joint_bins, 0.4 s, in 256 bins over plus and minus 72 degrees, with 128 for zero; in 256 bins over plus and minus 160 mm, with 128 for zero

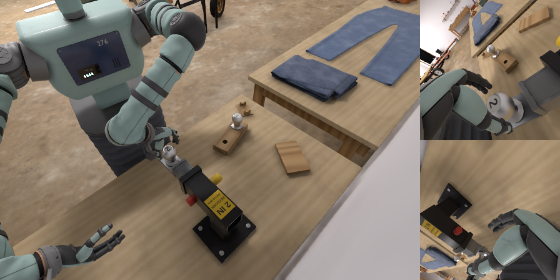R joints 64 43 -51 47 -89 107 -120, 565 -171 229, -14 99 0, -8 -1 -100, 70, tips 13 -2 104, 18 80 106, 3 81 105. L joints 106 21 -106 89 -105 118 -30, 386 55 188, 0 0 -100, 35 -94 0, 65, tips 13 0 105, 17 -79 106, 4 -77 105. Torso joints 350. Base. Camera 844 -60 765, -55 33 -77, 56 83 -4

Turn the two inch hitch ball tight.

128 128 128 128 128 128 128 222 128 128 128 128 128 128 128 128 128 141 144 129 140 132 135 119 221 128 128 128 128 127 128 128 127 128 128 128 128 128
